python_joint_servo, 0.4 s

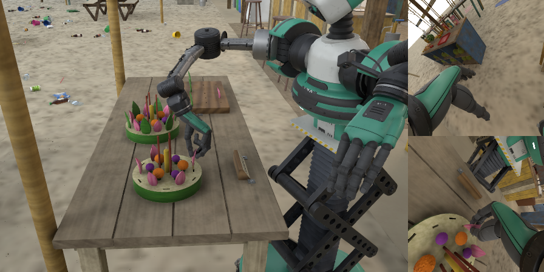R joints 97 45 -101 96 119 -78 -121, 440 -117 71, 25 18 -95, -93 32 -18, 2, tips 15 38 124, 24 55 125, 6 55 125, -10 42 59, -22 40 54. L joints 83 113 -51 136 86 -79 47, 349 400 281, -1 0 -100, -94 -34 0, 96, tips 15 12 123, 21 -106 124, 4 -106 125, -13 -107 122, -28 -104 102. Torso joints 258. Base. Camera 788 766 612, -35 -82 -45, -92 39 0
right.servo_j([1.686, 0.778, -1.766, 1.681, 2.077, -1.364, -2.120])
right.gripper.move(0.002)
right.move_thumb(0.015, 0.038, 0.124)
right.move_index(0.024, 0.055, 0.125)
right.move_middle(0.006, 0.055, 0.125)
right.move_ring(-0.010, 0.042, 0.059)
right.move_little(-0.022, 0.040, 0.054)
left.servo_j([1.447, 1.978, -0.899, 2.374, 1.502, -1.371, 0.816])
left.gripper.move(0.096)
left.move_thumb(0.015, 0.012, 0.123)
left.move_index(0.021, -0.106, 0.124)
left.move_middle(0.004, -0.106, 0.125)
left.move_ring(-0.013, -0.107, 0.122)
left.move_little(-0.028, -0.104, 0.102)
torso.move(0.258)
base.move(0.000, 0.000, 0.000)

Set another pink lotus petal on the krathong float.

right.servo_j([1.673, 0.763, -1.767, 1.674, 2.069, -1.352, -2.117])
right.gripper.move(0.000)
right.move_thumb(0.016, 0.042, 0.123)
right.move_index(0.023, 0.053, 0.124)
right.move_middle(0.006, 0.052, 0.124)
right.move_little(-0.021, 0.040, 0.054)
